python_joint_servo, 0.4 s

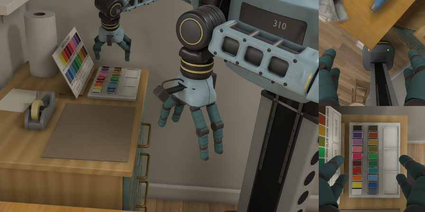R joints 93 114 -100 123 -112 103 46, 232 -550 932, -26 -34 -90, -79 61 0, 89, tips 19 -53 131, 19 52 131, -19 52 131, -19 -52 131. L joints 96 35 -84 106 -82 98 -18, 431 92 1027, 0 0 -100, 0 -100 0, 112, tips 19 66 131, 19 -66 131, -19 -66 131, -19 66 131. Torso joints 685. Base. Camera 872 551 1446, -54 -68 -49, -80 59 6
right.servo_j([1.619, 1.986, -1.743, 2.152, -1.960, 1.799, 0.807])
right.gripper.move(0.089)
right.move_thumb(0.019, -0.053, 0.131)
right.move_index(0.019, 0.052, 0.131)
right.move_middle(-0.019, 0.052, 0.131)
right.move_ring(-0.019, -0.052, 0.131)
left.servo_j([1.682, 0.611, -1.466, 1.849, -1.436, 1.708, -0.319])
left.gripper.move(0.112)
left.move_thumb(0.019, 0.066, 0.131)
left.move_index(0.019, -0.066, 0.131)
left.move_middle(-0.019, -0.066, 0.131)
left.move_ring(-0.019, 0.066, 0.131)
torso.move(0.685)
base.move(0.000, 0.000, 0.000)

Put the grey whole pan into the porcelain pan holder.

right.servo_j([1.521, 2.083, -1.591, 2.118, -1.965, 1.808, 0.658])
right.gripper.move(0.090)
left.servo_j([1.679, 0.611, -1.463, 1.850, -1.437, 1.710, -0.318])
